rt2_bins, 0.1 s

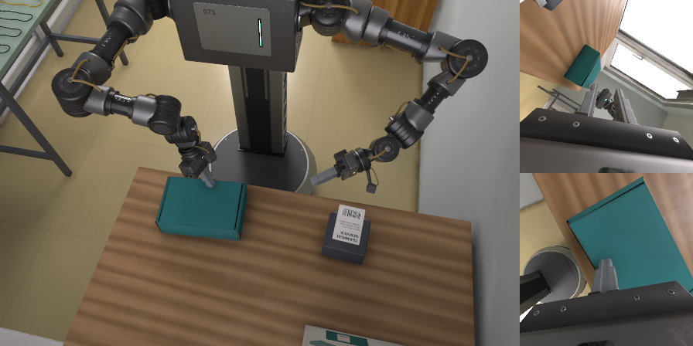R 469 -24 97, 21 32 -92, 96 -24 14, 0. L 454 290 172, 51 -83 -22, 35 -4 94, 30. Base. Camera 1086 312 1239, -50 -14 -85, -20 98 -5

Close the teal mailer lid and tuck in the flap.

0 128 128 134 128 128 128 255 124 146 128 130 129 133 186 128 128 128
